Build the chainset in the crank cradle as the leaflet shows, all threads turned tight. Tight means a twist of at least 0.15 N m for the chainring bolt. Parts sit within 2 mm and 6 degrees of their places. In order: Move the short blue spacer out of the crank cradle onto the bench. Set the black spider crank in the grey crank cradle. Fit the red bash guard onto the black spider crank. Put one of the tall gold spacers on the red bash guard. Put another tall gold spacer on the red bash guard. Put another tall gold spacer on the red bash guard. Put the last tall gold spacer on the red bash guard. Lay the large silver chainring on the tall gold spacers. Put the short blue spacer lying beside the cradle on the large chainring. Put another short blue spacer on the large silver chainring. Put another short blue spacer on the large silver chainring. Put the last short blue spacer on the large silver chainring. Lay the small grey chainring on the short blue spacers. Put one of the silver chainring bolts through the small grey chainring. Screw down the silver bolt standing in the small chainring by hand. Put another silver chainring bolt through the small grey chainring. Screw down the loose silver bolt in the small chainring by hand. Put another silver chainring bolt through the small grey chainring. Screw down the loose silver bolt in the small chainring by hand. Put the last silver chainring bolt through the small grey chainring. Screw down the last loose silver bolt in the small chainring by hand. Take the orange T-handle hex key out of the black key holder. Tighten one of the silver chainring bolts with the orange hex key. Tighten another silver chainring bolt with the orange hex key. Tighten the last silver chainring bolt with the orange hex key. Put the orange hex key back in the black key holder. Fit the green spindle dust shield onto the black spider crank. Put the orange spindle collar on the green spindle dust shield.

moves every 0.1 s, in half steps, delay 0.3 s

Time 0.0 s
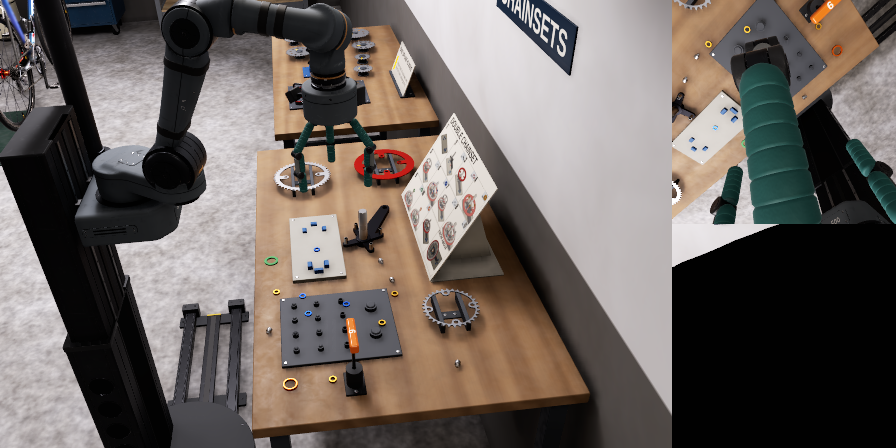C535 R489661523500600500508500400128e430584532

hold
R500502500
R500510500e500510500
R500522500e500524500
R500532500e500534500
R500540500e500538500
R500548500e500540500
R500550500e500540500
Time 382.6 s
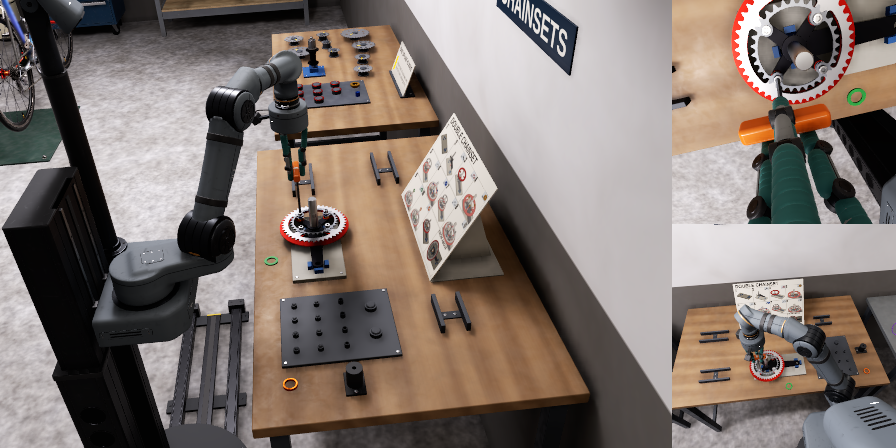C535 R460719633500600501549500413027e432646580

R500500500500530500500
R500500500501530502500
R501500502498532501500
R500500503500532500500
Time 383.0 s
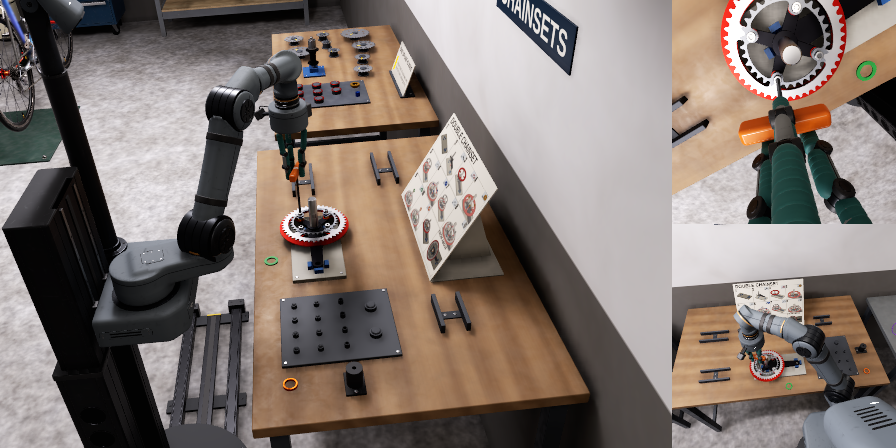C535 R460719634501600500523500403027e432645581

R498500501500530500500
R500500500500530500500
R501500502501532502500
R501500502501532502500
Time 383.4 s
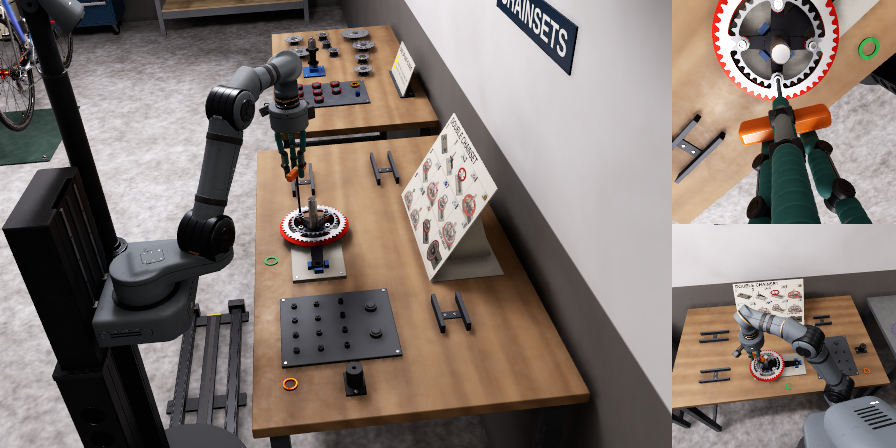C535 R460719634501600500499500400027e432646581

R501500502500530500500
R500500503500530500500
R501500502500532500500
R500500500501532502500
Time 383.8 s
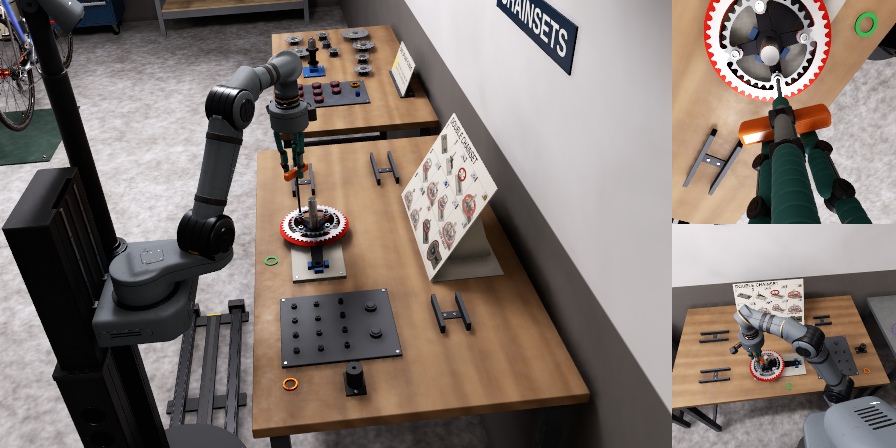C535 R460719634501600500473500404027e432645582

R500500500501530502500
R501500502500530500500
R501500502500532500500
R501500502501532502500
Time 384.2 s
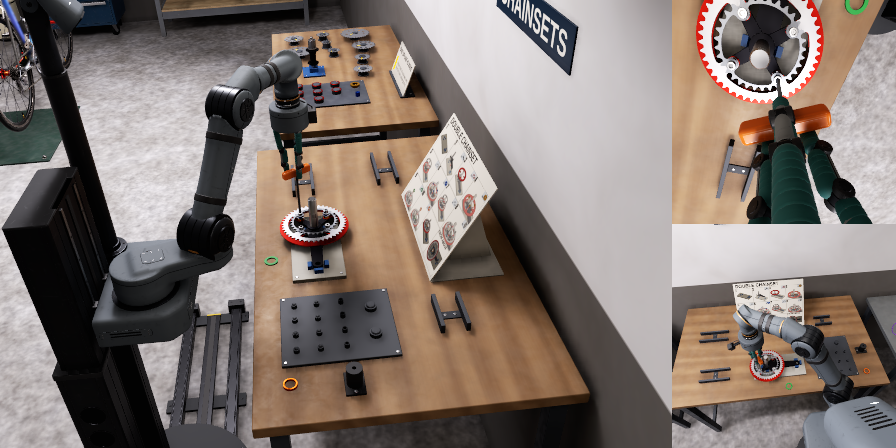C535 R460719634501600500451501413027e432645582

R501500502501532502500
R501500502500534500500
R501500502500538500500
R501500502501542502500e506504498
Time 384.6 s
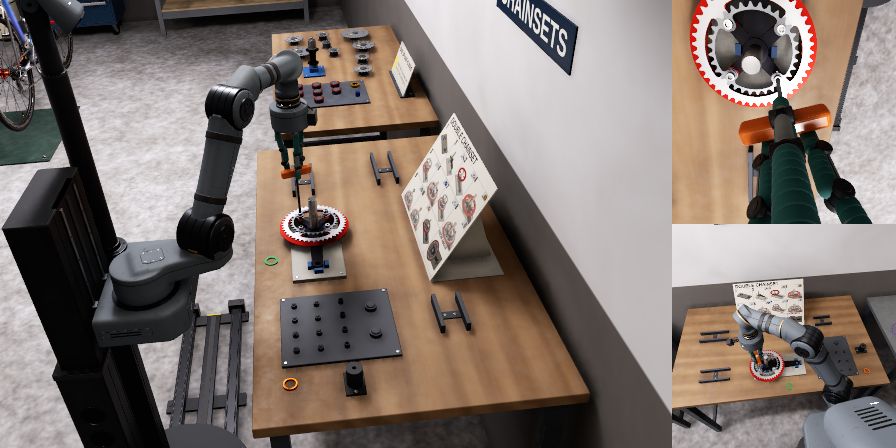C535 R461719635500600500431500428027e432645583

R503500500501542502500
R503500500501542502500
R500500500500542500500
R500500500500542500500
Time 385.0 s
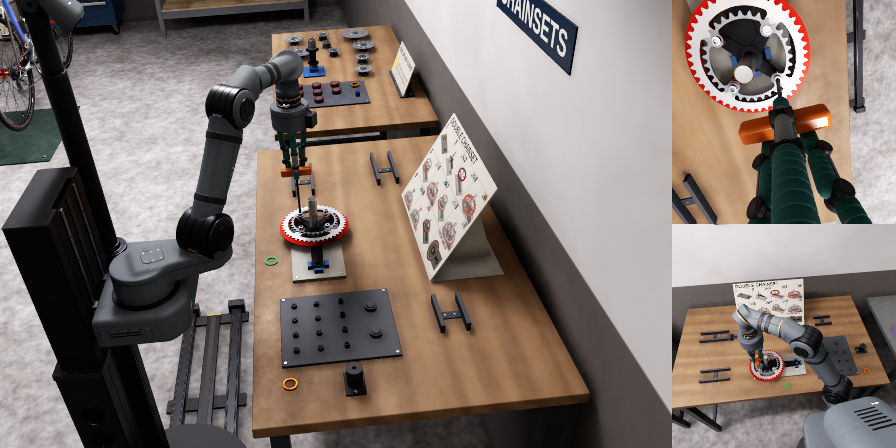C535 R461719635500600500414500448027e432646583

R503500500500542500500
R503498500501542502500
R502498499501542502500
R502500499500542500500
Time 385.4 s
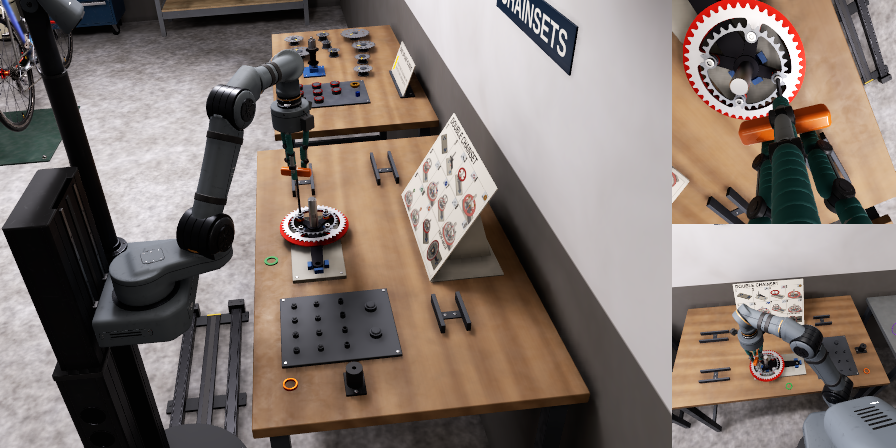C535 R462719635500600500402500482027e432646583

R500500500500542500500
R502498499500542500500
R502498499500542500500
R502498499501542502500
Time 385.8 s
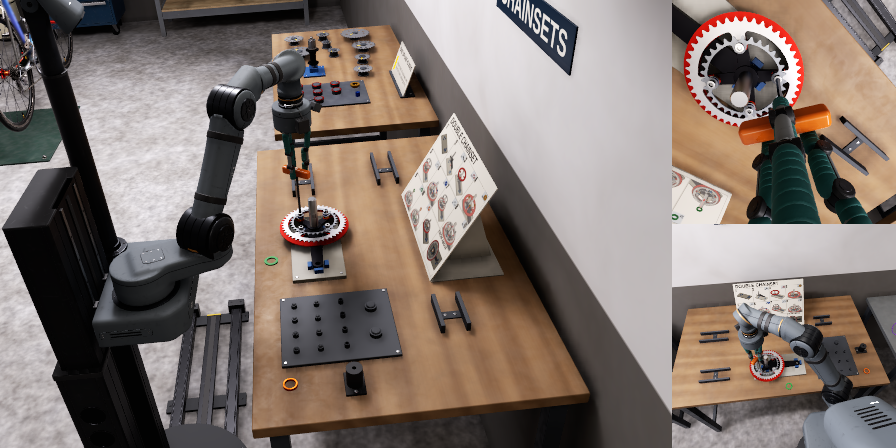C535 R462719635500600500400500510027e432646583

R502498499501540502500
R500498500500530500500
R500500500500520500500
R500498500500514500500
